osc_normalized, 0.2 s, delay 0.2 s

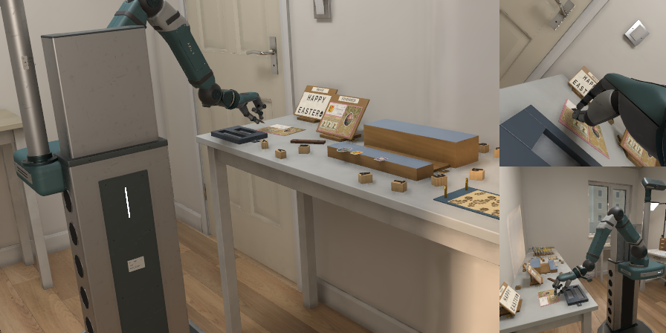R 137 -616 844, 5 -50 -86, 9 -86 51, 0, tips 15 36 124, 16 56 126, 6 44 75. Base. Camera -1601 522 1283, 81 -51 -28, -55 -83 -8

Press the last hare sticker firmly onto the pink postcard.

[-0.001, -0.012, -0.011, 0.009, -0.004, 0.002, 1.00, 0.000, 0.000, 0.000, 0.000, 0.000, 0.000, 0.000, 0.000, 0.000, 0.000, 0.000, 0.000]
